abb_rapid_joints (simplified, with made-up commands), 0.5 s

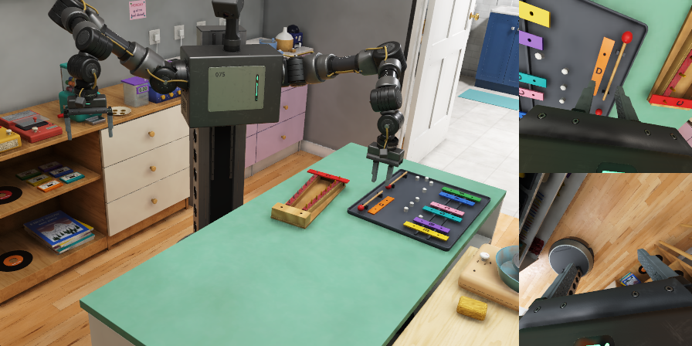R joints -1 128 1 117 -70 33 124, 350 -528 1026, 0 0 -100, 0 -100 0, 110. L joints 116 40 -130 88 -68 20 -95, 566 391 878, 0 0 -100, -77 -64 1, 36. Torso joints 631. Base. Camera 1994 -528 1688, -85 29 -44, 30 95 5
T_ROB_R: MoveAbsJ [-1.3,128.3,1.0,117.2,-69.6,33.2,124.2], v10, fine, tool0;
T_ROB_R: g_MoveTo 110.0;
T_ROB_L: MoveAbsJ [115.5,39.9,-129.8,87.9,-67.8,20.4,-95.3], v10, fine, tool0;
T_ROB_L: g_MoveTo 36.1;
Set_torso [630.8];
Set_base [0.0,0.0,0.0];

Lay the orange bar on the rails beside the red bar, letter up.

T_ROB_R: MoveAbsJ [-1.3,128.4,1.0,117.1,-69.6,33.3,124.1], v10, fine, tool0;
T_ROB_L: MoveAbsJ [108.7,39.0,-128.5,82.1,-65.8,18.0,-104.8], v100, fine, tool0;
